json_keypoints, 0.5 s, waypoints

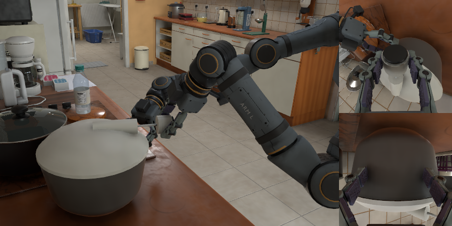R 676 172 953, 23 84 -49, -96 26 0, 98. L 550 207 1050, 53 -26 -81, -40 76 -51, 43. Camera 349 905 1371, 25 -89 -37, -96 -27 2
{"right": {"points": [649.0, 71.4, 1011.4, 733.2, 157.0, 952.8, 619.7, 187.9, 952.9]}, "left": {"points": [486.6, 237.9, 1146.6, 537.5, 230.8, 1033.6, 563.1, 182.6, 1066.0]}}

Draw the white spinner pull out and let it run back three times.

{"right": {"points": [648.2, 71.5, 1012.2, 732.3, 157.0, 953.6, 619.6, 188.0, 953.7]}, "left": {"points": [399.3, 191.5, 1146.9, 451.5, 179.9, 1036.1, 473.0, 138.8, 1063.7]}}
